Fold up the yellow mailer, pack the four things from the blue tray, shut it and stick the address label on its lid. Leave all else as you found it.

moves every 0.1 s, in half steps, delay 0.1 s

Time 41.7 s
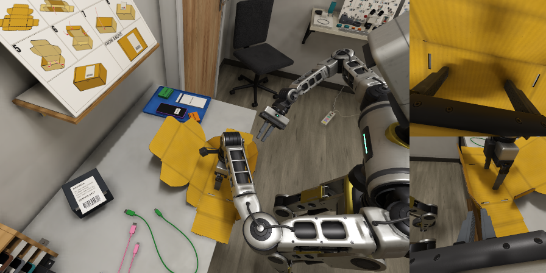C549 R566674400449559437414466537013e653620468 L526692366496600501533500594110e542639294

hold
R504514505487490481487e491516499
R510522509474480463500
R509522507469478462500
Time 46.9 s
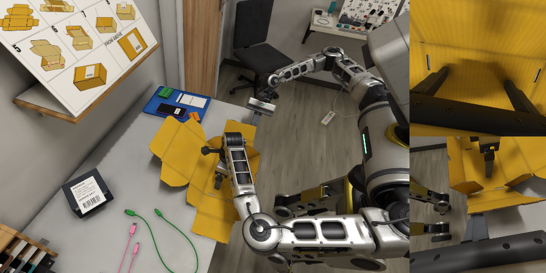C549 R557671408473575439405491531000e638618468 L527692366496600502539500592110e542638294

R466470438502500489500
R463480428503500490500
R466490431504500492500
R493506494504500499500
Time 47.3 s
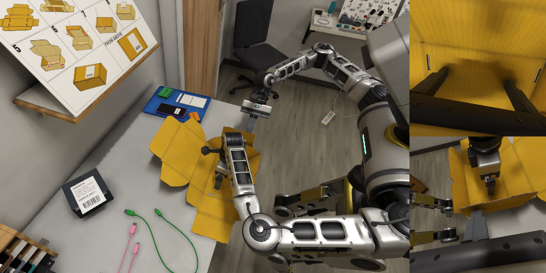C549 R550664393479578441405498531000e622613463 L527692366496600502539500592110e541639294

R525524563502500506500
R541538587505500509500
R539546577508500510500e572510522 L506522500
R539558565509500512500 L508498499
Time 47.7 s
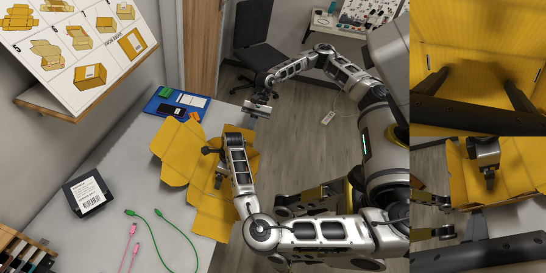C549 R553668401477580444405495531000e628614465 L527692366496600502539500592110e541639294

R535564555507500512500 L510472498
R523542532 L504468499
R508514510
hold
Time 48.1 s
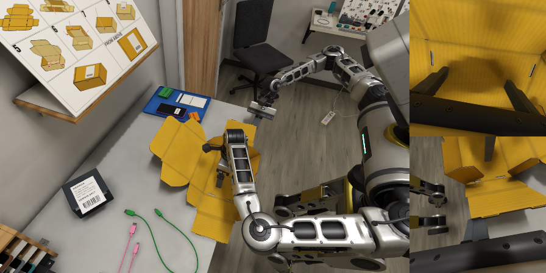C549 R560679412471580447406486531000e641617468 L528688366496600502539500592110e541637293

hold
hold
hold
R501500497
hold
